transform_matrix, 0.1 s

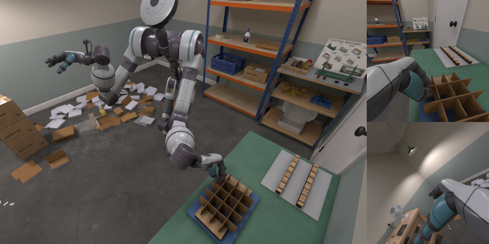R 610 -407 443, 92 -33 -22, -33 -94 7, 119, tips 21 -14 152, 30 130 154, 6 130 155. L 711 562 74, 15 48 -86, 95 -31 -1, 0, tips 21 -48 153, 29 -65 155, 6 -67 154. Base. Camera 1141 563 793, -68 -29 -67, -37 93 -3
right matrix: 0.233 -0.325 0.916 0.610 -0.009 -0.943 -0.333 -0.407 0.972 0.069 -0.222 0.443; gripper: 0.119; thumb: 0.021 -0.014 0.152; index: 0.030 0.130 0.154; middle: 0.006 0.130 0.155
left matrix: 0.275 0.950 0.149 0.711 0.817 -0.313 0.485 0.562 0.507 -0.012 -0.862 0.074; gripper: 0.000; thumb: 0.021 -0.048 0.153; index: 0.029 -0.065 0.155; middle: 0.006 -0.067 0.154
base: 0.000 0.000 0.000

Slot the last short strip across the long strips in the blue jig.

right matrix: 0.232 -0.326 0.916 0.610 -0.009 -0.943 -0.333 -0.407 0.973 0.069 -0.222 0.443
left matrix: 0.276 0.950 0.148 0.711 0.818 -0.313 0.482 0.562 0.504 -0.012 -0.863 0.072; index: 0.029 -0.064 0.155; middle: 0.006 -0.066 0.154
